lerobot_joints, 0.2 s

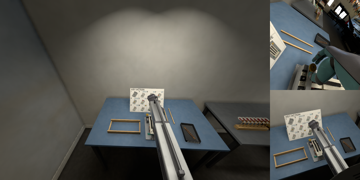R joints -2 86 202 -30 -98 110, 712 -66 115, 2 8 -100, -32 -94 -8, 34, tips 15 23 122, 24 72 123, 7 72 122, -9 31 78, -18 31 69. Torso joints 693. Base. Camera 43 174 872, 83 2 -56, 3 -100 0
{"j1.pos": -2.3, "j2.pos": 85.9, "j3.pos": 202.4, "j4.pos": -30.1, "j5.pos": -98.0, "j6.pos": 109.8, "grip.pos": 37, "thumb_x.pos": 14.5, "thumb_y.pos": 22.8, "thumb_z.pos": 122.0, "index_x.pos": 23.5, "index_y.pos": 72.1, "index_z.pos": 122.5, "middle_x.pos": 6.7, "middle_y.pos": 72.3, "middle_z.pos": 122.4, "ring_x.pos": -8.7, "ring_y.pos": 31.1, "ring_z.pos": 78.0, "little_x.pos": -18.2, "little_y.pos": 31.5, "little_z.pos": 69.5, "t1.pos": 693.1, "forward.pos": 0.0, "left.pos": 0.0, "turn_left.pos": 0.0}

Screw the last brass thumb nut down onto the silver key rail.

{"j1.pos": -2.3, "j2.pos": 85.5, "j3.pos": 157.4, "j4.pos": -32.5, "j5.pos": -83.4, "j6.pos": 87.9, "grip.pos": 37, "thumb_x.pos": 14.5, "thumb_y.pos": 22.9, "thumb_z.pos": 122.1, "index_x.pos": 23.5, "index_y.pos": 71.9, "index_z.pos": 122.5, "middle_x.pos": 6.7, "middle_y.pos": 72.3, "middle_z.pos": 122.4, "ring_x.pos": -8.6, "ring_y.pos": 30.7, "ring_z.pos": 77.1, "little_x.pos": -18.0, "little_y.pos": 32.0, "little_z.pos": 70.5, "t1.pos": 693.1, "forward.pos": 0.0, "left.pos": 0.1, "turn_left.pos": 0.0}
